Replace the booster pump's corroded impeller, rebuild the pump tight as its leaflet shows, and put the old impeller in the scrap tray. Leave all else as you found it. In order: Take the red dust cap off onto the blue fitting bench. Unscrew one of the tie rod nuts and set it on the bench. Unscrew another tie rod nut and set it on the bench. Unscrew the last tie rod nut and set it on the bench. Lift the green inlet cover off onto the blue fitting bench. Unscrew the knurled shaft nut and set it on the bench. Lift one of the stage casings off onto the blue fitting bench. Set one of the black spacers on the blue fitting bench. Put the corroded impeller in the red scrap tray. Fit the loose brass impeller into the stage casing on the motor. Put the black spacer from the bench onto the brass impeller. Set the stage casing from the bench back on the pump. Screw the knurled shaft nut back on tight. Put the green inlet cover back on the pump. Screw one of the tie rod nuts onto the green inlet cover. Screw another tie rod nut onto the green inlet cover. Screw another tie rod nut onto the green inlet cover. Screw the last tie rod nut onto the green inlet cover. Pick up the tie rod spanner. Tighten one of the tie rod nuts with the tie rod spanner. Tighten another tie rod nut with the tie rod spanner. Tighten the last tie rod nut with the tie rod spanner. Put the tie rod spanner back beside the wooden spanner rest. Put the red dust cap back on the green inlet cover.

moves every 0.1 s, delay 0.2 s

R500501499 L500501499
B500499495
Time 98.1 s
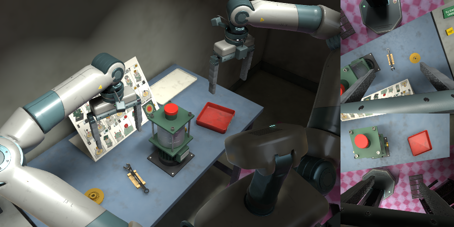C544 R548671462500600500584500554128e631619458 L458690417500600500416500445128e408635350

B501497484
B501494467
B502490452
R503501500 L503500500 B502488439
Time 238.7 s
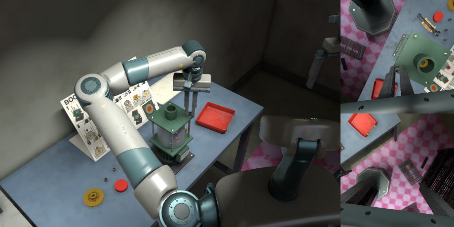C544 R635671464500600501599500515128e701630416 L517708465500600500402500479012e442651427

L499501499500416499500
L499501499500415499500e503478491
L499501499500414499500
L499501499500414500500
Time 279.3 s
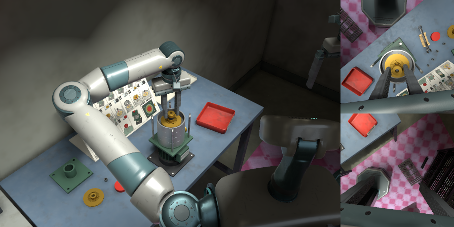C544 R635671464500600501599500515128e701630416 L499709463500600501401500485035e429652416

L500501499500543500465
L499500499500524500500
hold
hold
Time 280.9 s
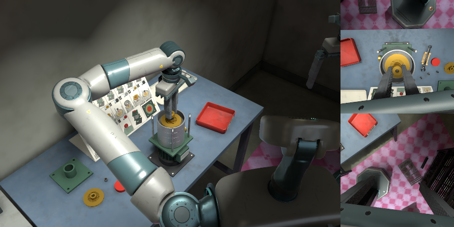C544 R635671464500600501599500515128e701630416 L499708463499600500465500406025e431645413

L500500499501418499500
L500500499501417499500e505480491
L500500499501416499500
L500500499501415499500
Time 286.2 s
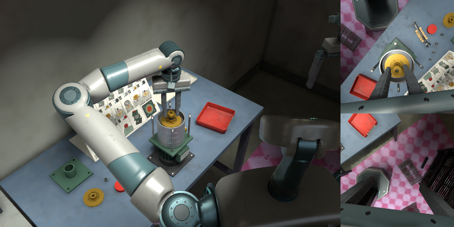C544 R635671464500600501599500515128e701630416 L499708463500600500401500514035e429654416

L500501499500518500500
hold
hold
L499501499500486500500e500495498
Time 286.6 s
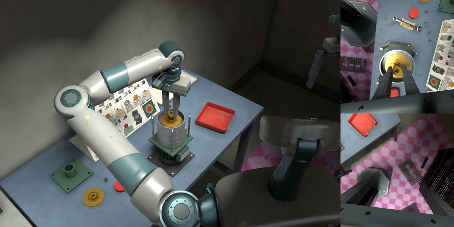C544 R635671464500600501599500515128e701630416 L499708463500600500409500542026e429656417

L499501499500463500500
L499501499500440500500e501486495
L499501499500426500500
L499501499500421500500e502483494
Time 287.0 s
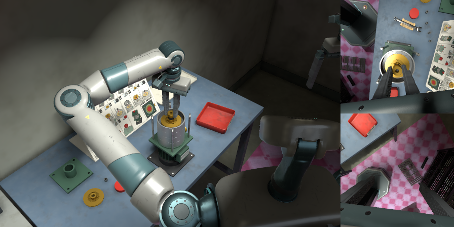C544 R635671464500600501599500515128e701630416 L499708463500600500403500525026e429654416

L500501499500419500500
L500501499500418499500e502482493
L500501499500418499500
L500501499500417499500
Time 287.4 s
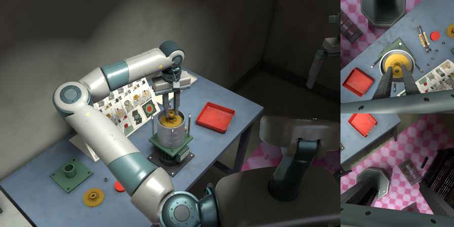C544 R635671464500600501599500515128e701630416 L499708463500600500415500448026e430649415

L499501499500417500500e503482493
L499501499500417500500
L500501499500418500500e505479492
L500501499501418500500
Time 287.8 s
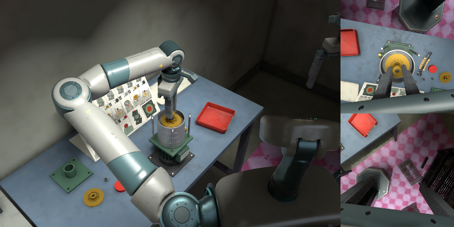C544 R635671464500600501599500515128e701630416 L499708463500600500484500401026e431644413

L500501499501417500500
L500501499500415500500e506478492
L500501499500414499500
L500501499500414500500
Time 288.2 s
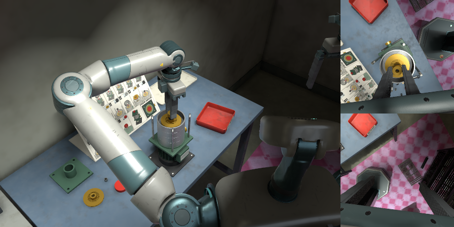C544 R635671464500600501599500515128e701630416 L499708463500600500564500423026e432638411

L500501499500414500500e510476491
L500501499500413500500
L500501499501413500500
L500501499501413500500e513473490
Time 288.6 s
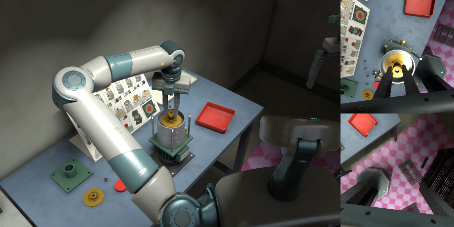C544 R635671464500600501599500515128e701630416 L499708463500600500600500502026e435631408

L500501499501414500500
L500501499500414499500e517471489
L500501499500414499500
L500501499500416499500
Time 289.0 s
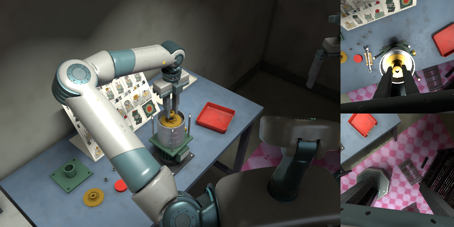C544 R635671464500600501599500515128e701630416 L499708463500600500552500586026e439623405

L499501499500432500500
L499501499500451500500
L499501499500472500500
hold
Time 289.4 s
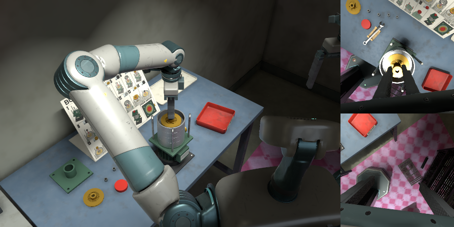C544 R635671464500600501599500515128e701630416 L499708463500600500478500598026e444616402

hold
hold
hold
hold
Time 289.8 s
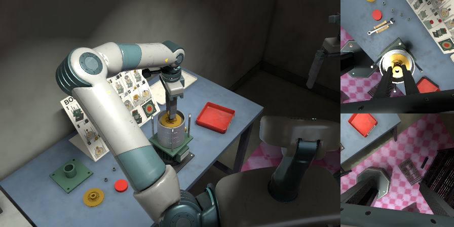C544 R635671464500600501599500515128e701630416 L499708463500600500467500594026e445615402

L500501499500500500510
L500501499500500500509
hold
hold
L500500499500512500500
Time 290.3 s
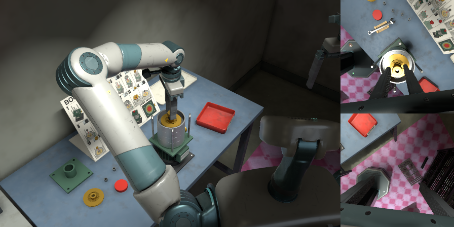C544 R635671464500600501599500515128e701630416 L499708463500600500467500594035e445615402

L500500499500535501500e486519508
L500501499500556501500
L499501499501571500500
L499501499501577500500
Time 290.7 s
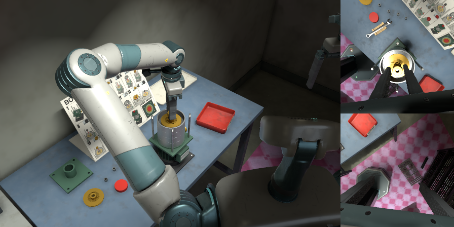C544 R635671464500600501599500515128e701630416 L499708463500600500492500600035e443618404

L499500499500579500500
L500500499500580500500
L500501500500580501500
L500501499500580500500e489523508
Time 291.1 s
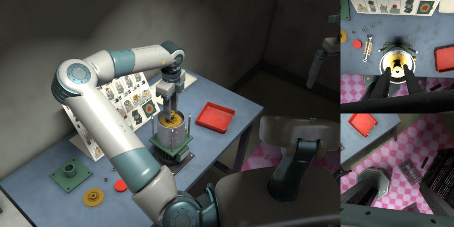C544 R635671464500600501599500515128e701630416 L499708463500600500574500568035e437628407

L500501499500580500500
L500501499500580500500
L500501499500580500500e492520507
L499501499500581500500
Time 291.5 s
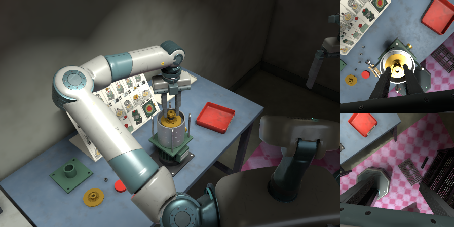C544 R635671464500600501599500515128e701630416 L499708463500600500600500501035e434635409

L499500499501581500500
L500501499500581500500e495518507
L500501499500580500500
L500501499500579501500e498512505
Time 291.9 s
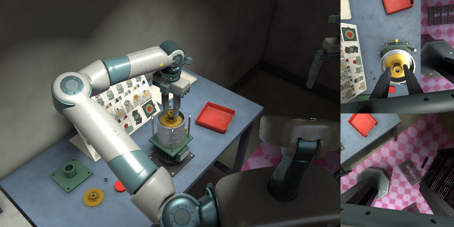C544 R635671464500600501599500515128e701630416 L499708463500600500568500427035e431641411

L500501499500577501500e498510504
L500500499500576501500
L500500499500577500500e498512505
L500501499500578500500
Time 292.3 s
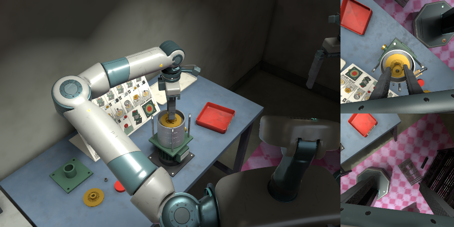C544 R635671464500600501599500515128e701630416 L499708463500600500484500401035e431645413

L499501499500580500500
L500501498500574500500e498515506
L500501499500558500500
L500500499500540501465
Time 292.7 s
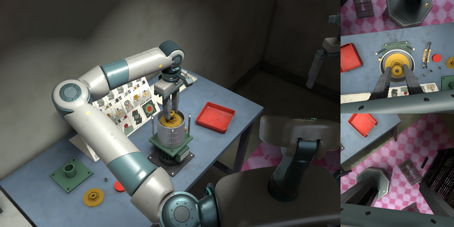C544 R635671464500600501599500515128e701630416 L499708463500600500423500436035e430650415

hold
hold
L500501499500504500500
L500501499500493500500
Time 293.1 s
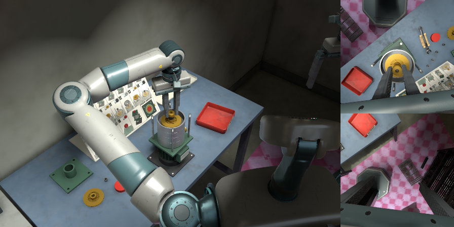C544 R635671464500600501599500515128e701630416 L499708463500600500406500466027e430651416

L500501499500470500500
L500501499500447500500e501488495
L500501499500430500500
L500501499500422500500
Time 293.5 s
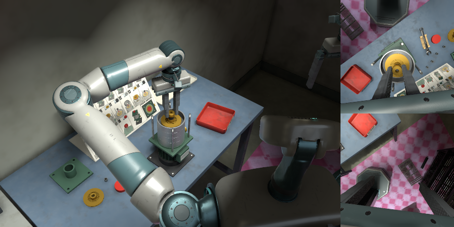C544 R635671464500600501599500515128e701630416 L499708463500600500416500447027e430650415

L500501499500419500500e503482493
L500501499500418499500
L500501499500418499500
L500501499500418499500e504480492
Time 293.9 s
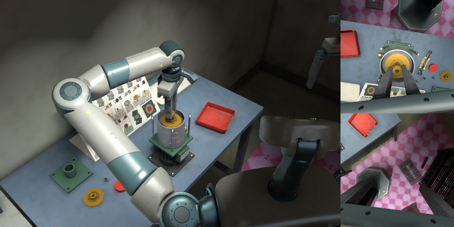C544 R635671464500600501599500515128e701630416 L499708463500600500481500402027e431645413

L500501499500417499500
L500501499500415500500
L500501499500414500500e507478492
L500501499500414500500
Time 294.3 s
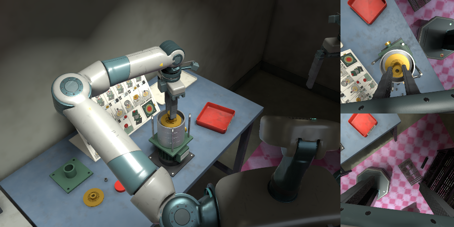C544 R635671464500600501599500515128e701630416 L499708463500600500570500429027e432639411

L500501499500414500500
L500501499500414500500e510476491
L500501499501413499500
L500501499501413500500
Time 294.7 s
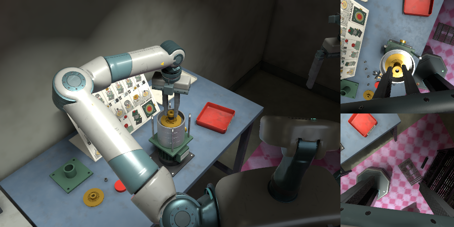C544 R635671464500600501599500515128e701630416 L499708463500600500600500499027e434633409

L500501499500413500500e513473490
L499501499500416499500
L499501499500431499500
L499501499501450500500
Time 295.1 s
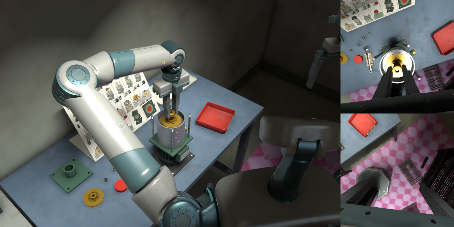C544 R635671464500600501599500515128e701630416 L499707463500600500563500578027e438625406

L500500499500470500500
L500499499
L500496499
L499494499
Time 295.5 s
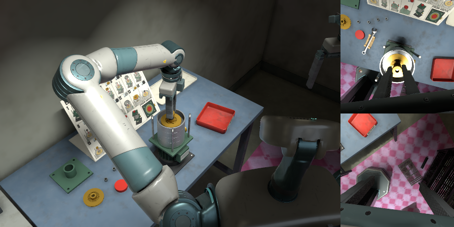C544 R635671464500600501599500515128e701630416 L499707463500600500523500597027e440621404

hold
L500497499
L500499499
hold
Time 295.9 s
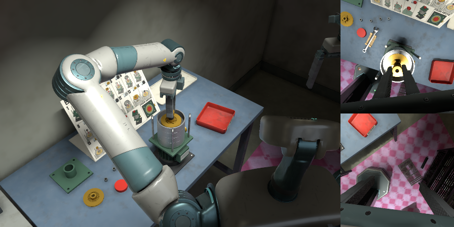C544 R635671464500600501599500515128e701630416 L499706463500600500522500597027e440621404

hold
L492487503500504500500
L481476507500508500500
L461475516500511500500
L444485523500513500500e479514490
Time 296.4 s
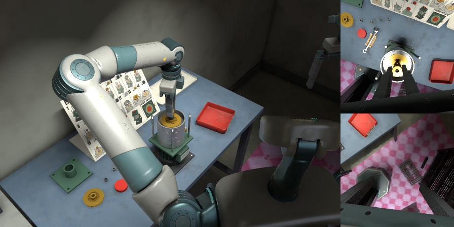C544 R635671464500600501599500515128e701630416 L497703464500600500525500597027e440621403

L433504528500514500500
L430522529501514501500e470539501
L438541525501515501500e470546505
L449558521501515501500
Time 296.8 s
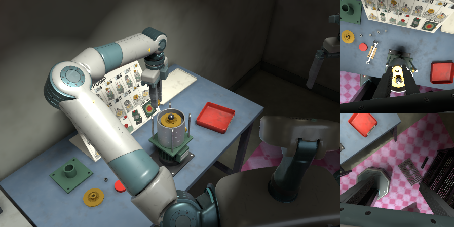C544 R635671464500600501599500515128e701630416 L480701471501600500538500592027e433627401

L462571515501515501500
L472579511501515501500
L479583509501515501500
L482585507501515500500
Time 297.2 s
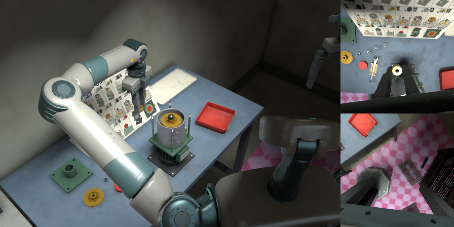C544 R635671464500600501599500515128e701630416 L466720477500600500552500585027e425641404

L483585507501515500500e488552513
L483585506501514500500
L485584505501514500500
L488581504501514500500
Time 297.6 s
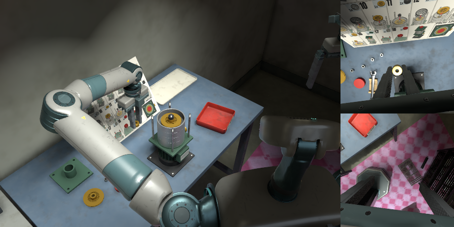C544 R635671464500600501599500515128e701630416 L461745480500600500565500576027e421656408

L492571503501512500500
L496558502501510500500
L498538501
hold
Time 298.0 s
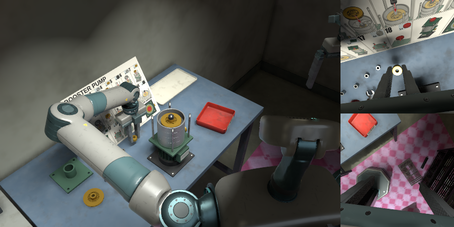C544 R635671464500600501599500515128e701630416 L458768481500600500574500567027e421669411

hold
hold
hold
hold
